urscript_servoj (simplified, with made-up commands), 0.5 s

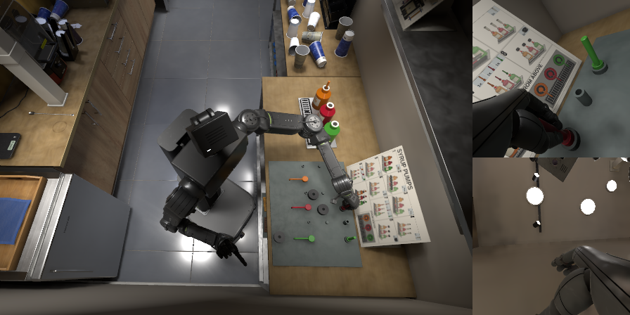R joints -20 14 -2 138 28 50 -29, 353 -245 372, 80 -18 57, -57 3 82, 81, tips 13 -10 103, 18 89 104, 3 90 105, -11 90 102, -24 88 86. L joints 67 46 -81 80 46 -53 52, 641 269 58, 1 0 -100, -99 -10 -1, 3, tips 13 -32 105, 20 -45 106, 5 -49 106, -8 -34 53, -18 -32 49. Torso joints 772. Base. Camera 381 -273 1275, -25 33 -91, 81 58 -1
right: servoj([-0.3558, 0.2422, -0.0350, 2.4028, 0.4905, 0.8705, -0.5122])
right: rq_move(0)
right: set_thumb([0.013, -0.010, 0.103])
right: set_index([0.018, 0.089, 0.104])
right: set_middle([0.003, 0.090, 0.105])
right: set_ring([-0.011, 0.090, 0.102])
right: set_little([-0.024, 0.088, 0.086])
left: servoj([1.1727, 0.7943, -1.4177, 1.3922, 0.8110, -0.9263, 0.9133])
left: rq_move(246)
left: set_thumb([0.013, -0.032, 0.105])
left: set_index([0.020, -0.045, 0.106])
left: set_middle([0.005, -0.049, 0.106])
left: set_ring([-0.008, -0.034, 0.053])
left: set_little([-0.018, -0.032, 0.049])
set_torso([0.772])
set_base([0.000, 0.000, 0.0000])

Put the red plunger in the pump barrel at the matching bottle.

right: servoj([-0.3564, 0.2424, -0.0350, 2.4025, 0.4902, 0.8715, -0.5119])
left: servoj([1.2306, 0.8203, -1.4146, 1.4398, 0.8565, -0.9827, 0.8966])
left: rq_move(255)
left: set_thumb([0.015, -0.048, 0.098])
left: set_index([0.019, -0.037, 0.103])
left: set_middle([0.004, -0.040, 0.102])
left: set_ring([-0.008, -0.034, 0.051])
left: set_little([-0.017, -0.033, 0.045])
set_base([0.000, 0.000, -0.0003])
